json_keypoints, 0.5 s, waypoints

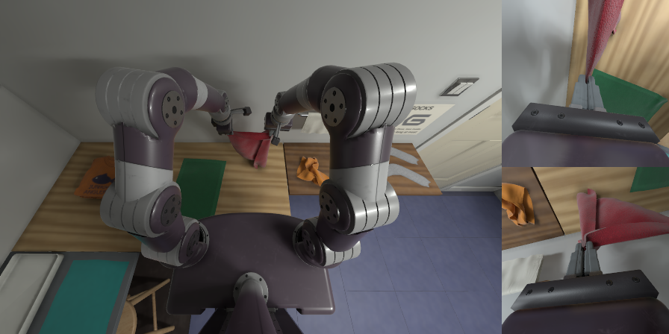R 487 -92 1114, 33 7 -94, 1 100 8, 7. L 496 90 1110, 32 -7 -94, -95 0 -32, 4. Base. Head 0 60. Camera 9 0 1654, 50 0 -87, 0 -100 0
{"right": {"points": [447.4, -100.8, 1227.0, 487.2, -105.2, 1113.2, 487.5, -78.7, 1115.3]}, "left": {"points": [457.1, 97.9, 1223.7, 484.3, 90.0, 1106.5, 507.4, 89.9, 1114.4]}, "base": [0.0, 0.0, 0.000], "head": [0.000, 1.049]}

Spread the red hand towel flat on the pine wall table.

{"right": {"points": [472.0, -106.4, 1274.8, 537.4, -114.5, 1173.7, 537.4, -89.5, 1174.8]}, "left": {"points": [472.0, 93.8, 1272.0, 527.4, 89.8, 1165.1, 544.3, 90.1, 1175.8]}, "base": [0.1, -0.3, 0.000]}
